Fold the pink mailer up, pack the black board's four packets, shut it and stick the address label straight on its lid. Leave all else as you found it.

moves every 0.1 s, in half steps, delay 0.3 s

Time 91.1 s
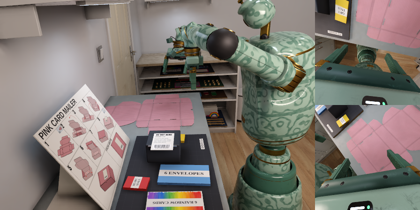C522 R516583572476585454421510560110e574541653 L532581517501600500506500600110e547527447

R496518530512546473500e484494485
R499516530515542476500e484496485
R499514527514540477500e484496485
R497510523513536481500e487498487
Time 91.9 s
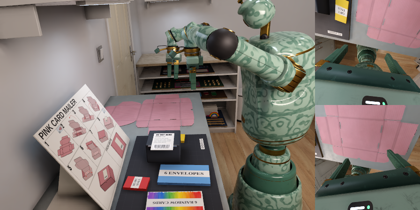C522 R514591585493598482482516597110e567539646 L532582517501600500506500600110e547527447

R500502511507518493500e491500492
R502502510507516496500e494500494
R500502508506512497500e496500496
R500500506503508497500
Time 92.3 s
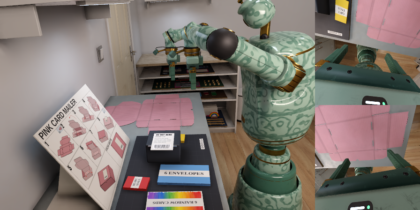C522 R514592588498599490500510599110e566539644 L532581517500600500506500600110e547527447

R501500501501504499500
hold
hold
hold
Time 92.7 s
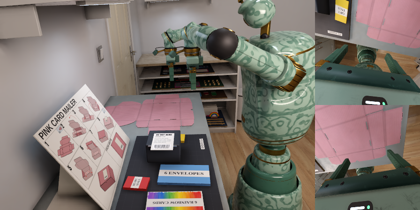C522 R514593589500600493507507599110e565539643 L532582517501600500506500600110e547527447

hold
hold
R503498500
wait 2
R500500500 L497502503
R500516497 L478516523503500500500
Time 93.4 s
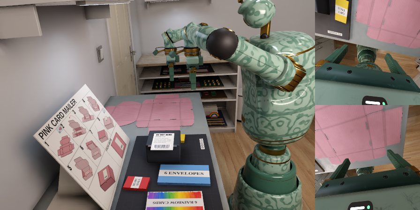C522 R514593589500600493507507599110e565539644 L532581517501600500506500600110e547527447

R500536497500500500489 L457534547504500499483
R500552497 L438546566506500500500
R501560496500500500484 L427556574507502501464
R501562493 L431568573507502501500
